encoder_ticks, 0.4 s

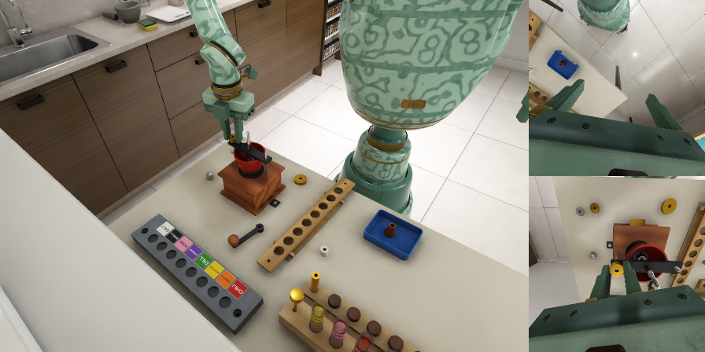R joints 22 101 -45 125 104 -73 68, 283 -451 167, -1 -1 -100, 30 95 -1, 23. L joints 102 48 -90 126 135 -113 115, 362 181 308, 0 1 -100, 0 100 1, 110. Torso joints 409. Base. Camera 917 -271 654, -71 -12 -70, -13 99 -4
2294,3203,1537,3466,3231,1215,2823,23,3210,2596,1029,3479,3586,763,3354,110,409,0,0,2048

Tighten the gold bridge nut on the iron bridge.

2289,3199,1534,3462,3229,1222,3410,0,3209,2595,1029,3478,3585,763,3353,110,409,0,0,2048
